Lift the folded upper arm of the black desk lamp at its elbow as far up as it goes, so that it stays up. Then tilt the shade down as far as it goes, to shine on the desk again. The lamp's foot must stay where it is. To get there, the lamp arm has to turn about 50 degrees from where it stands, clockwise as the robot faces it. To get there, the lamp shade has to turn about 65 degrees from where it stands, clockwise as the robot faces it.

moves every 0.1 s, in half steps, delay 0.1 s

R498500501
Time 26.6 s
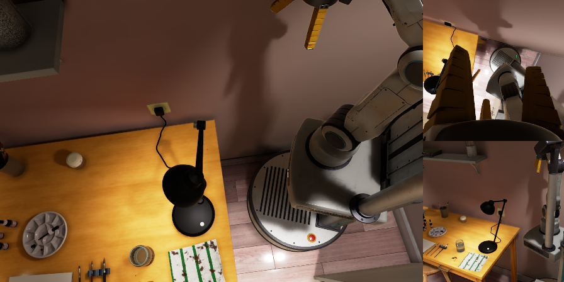C567 R546631383489599512580502560101e592606336

R498506501
R499520503e500518500
R497534504e498536501
R496540502e497544504
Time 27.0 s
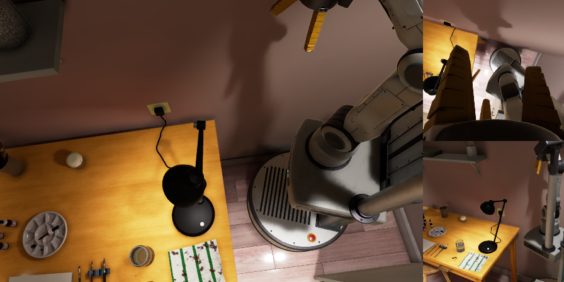C567 R546635383489599512580502560101e592610336

R496534502e498536501
R499520503e498520501
R499506503
hold
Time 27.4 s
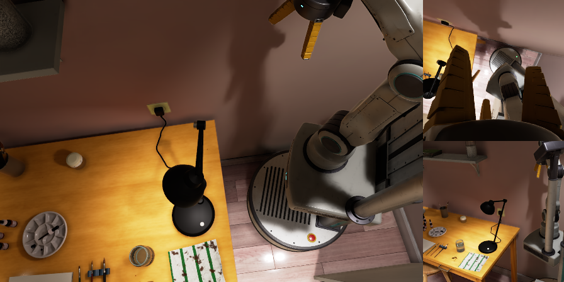C567 R546639383489599512580502560101e592615336

hold
hold
R482508487499504503460
R464518469498508505460
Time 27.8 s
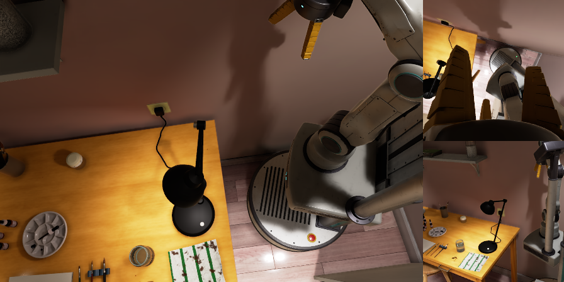C567 R545640382488599511581503559101e592615336

R447528453498512510460
R432534440496516513500
R422538429492520515460
R419538422490524516460
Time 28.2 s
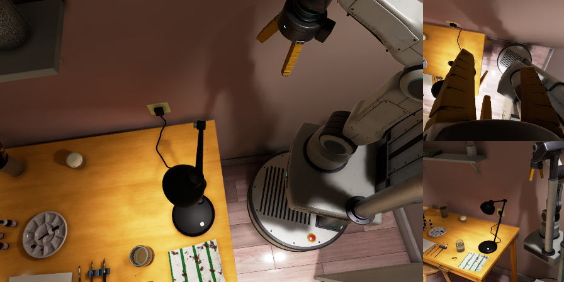C567 R532647371481598510586512549081e597615337

R418540420488526517465
R418542420486528516500
R418542420483532515500
R417542418480534514500
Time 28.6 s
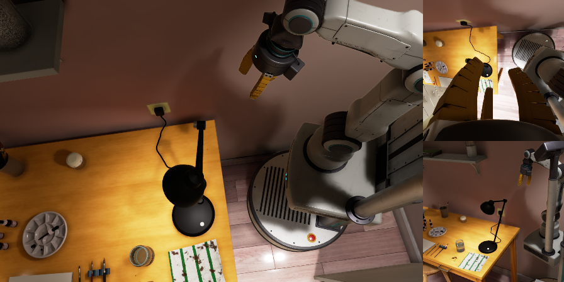C567 R516656356472596505593525528048e595615341

R420544419478536513500
R421544421477538512500
R424544424476540510500
R426546427476540510500
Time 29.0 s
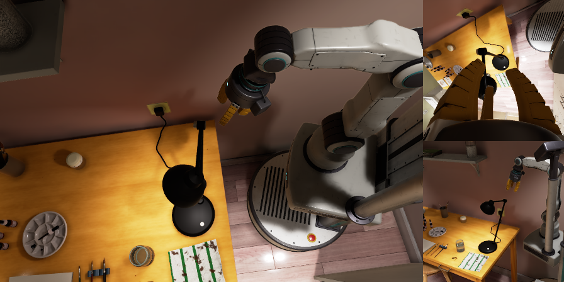C567 R499665340465594499594535497047e586614343

R434544435478536509500
R444540445480530505500
R455536460485522505500
R466530472490514503500
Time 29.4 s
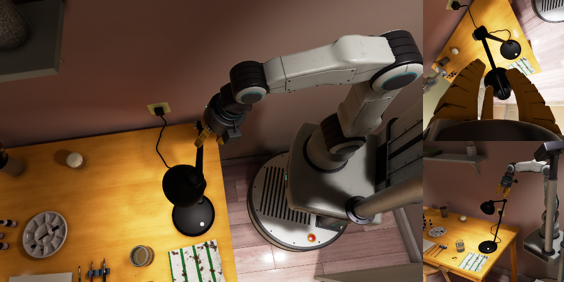C567 R487674329461592495589536471047e576615342

R484518486495508503500
hold
R500498500
hold
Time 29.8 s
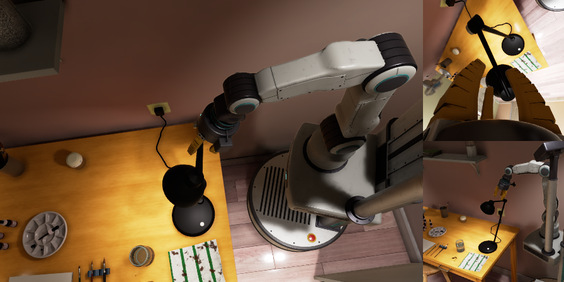C567 R485676327460591494587536467047e575615341

R498504501
R491522504
R484540508
R479550508
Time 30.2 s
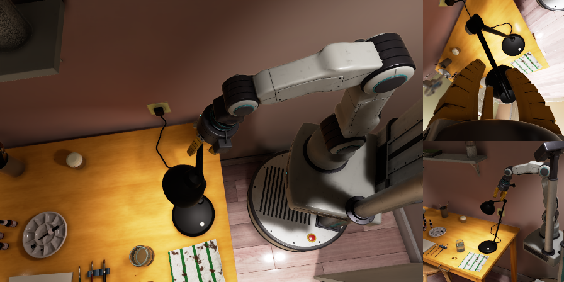C567 R483680327460591494587536467047e573615341

R480552505500500500460
R483544502500500500460
R487532502500500500460
R493516504
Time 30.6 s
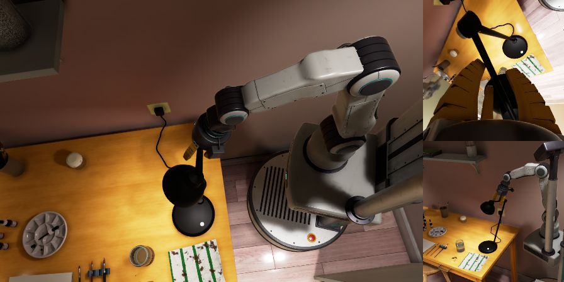C567 R479690327460591494587536467044e567616340

R499504503500500500460
R501500502500500500463
hold
hold
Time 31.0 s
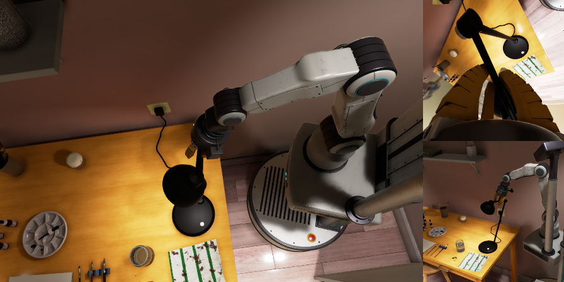C567 R479691328460591494587537467014e567616340

hold
hold
hold
hold
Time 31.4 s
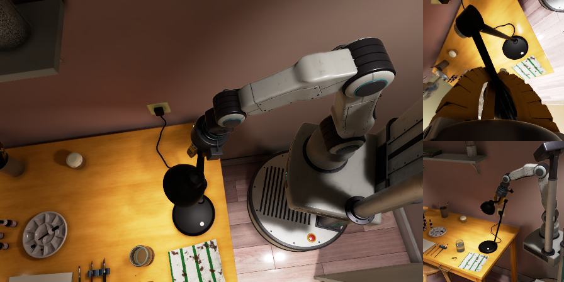C567 R479692328460591495588536468003e566617340

R503478505498504501500
R503468510497506504500
R502462513493512513500
R500466513489520519500
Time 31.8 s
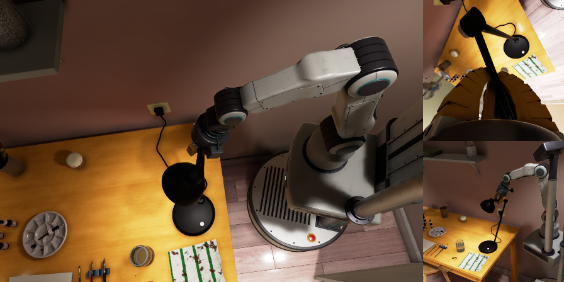C567 R479689328456590494585539464003e570616341

R501462515486524521500
R500466513484524521500
R501474511482524522500
R501482511481524521500
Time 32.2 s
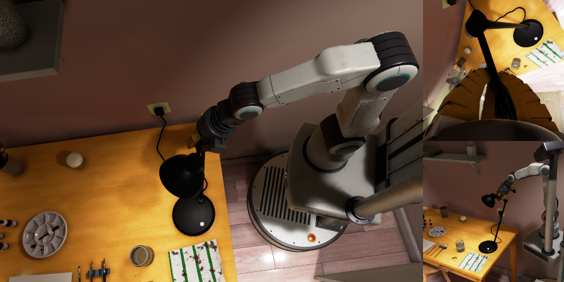C567 R478684331440580493569547445002e578615342

R499480512479524520500
R500480513478524518500
R500480513477524516500
R500482513475524517500
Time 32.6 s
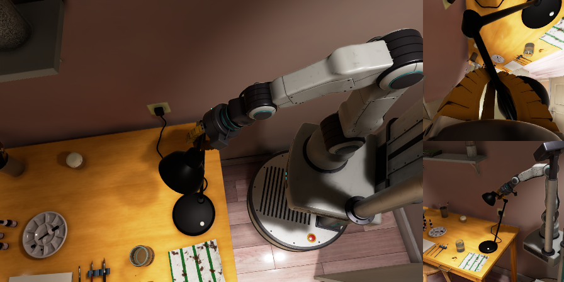C567 R478681333428569494551546427002e583614343

R500484513474524515500
R502484513473524513500
R502484513473522513500
R502484513471522514500
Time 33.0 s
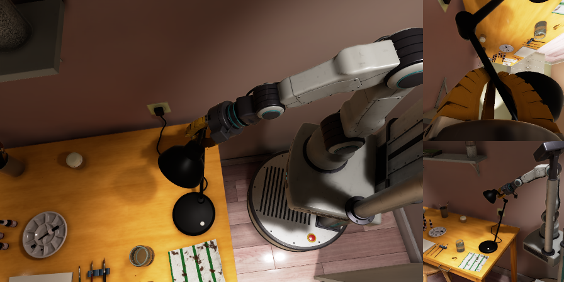C567 R477678335419558495532537413002e587614343

R500484513470522512500
R500486513468522512500
R500486513468522512500
R502486513468520512500
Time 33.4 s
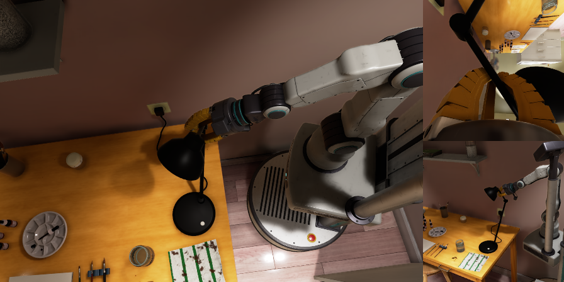C567 R477676339412548497514520403002e588614343

R501486515467520510500
R501488515465520511500
R503488519466520512500
R504486521465520511500
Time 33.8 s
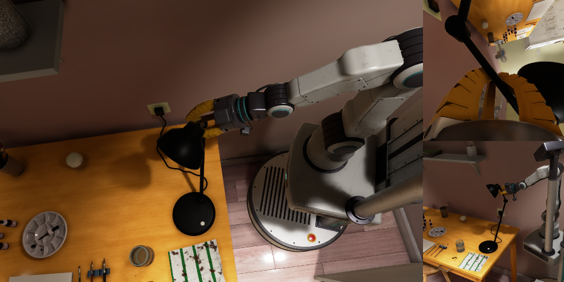C567 R477673343408539501499499400002e589614343

R504488522464518509500
R504488522466518508500
R503486514471512505500
R502488504484506504537
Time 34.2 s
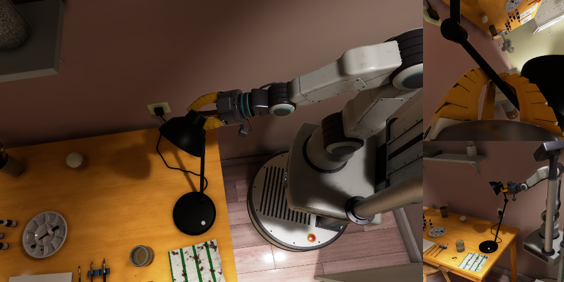C567 R477673349406535506488482402003e590615343

R504492494496498502500
R503496483509492500500
R501498479517488498500
R501500479523486497500
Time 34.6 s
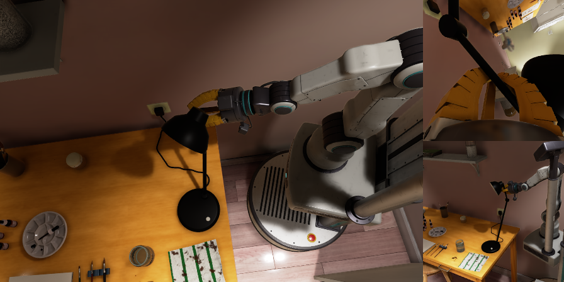C567 R478671349406532505492492401014e590614343

R503510483529486495500
R501512488530486494500
R500514491530486494500
R501510493528488497500
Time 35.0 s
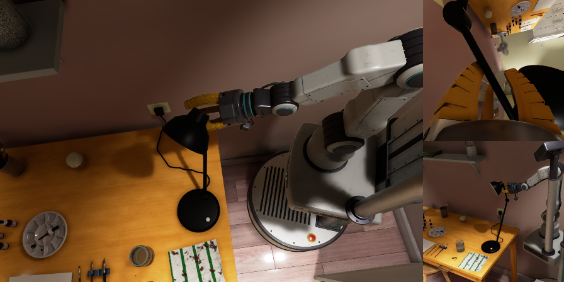C567 R478672346406534503502515401051e591615343

hold
R501502502504498498500
R499502503
R499502503500500500500
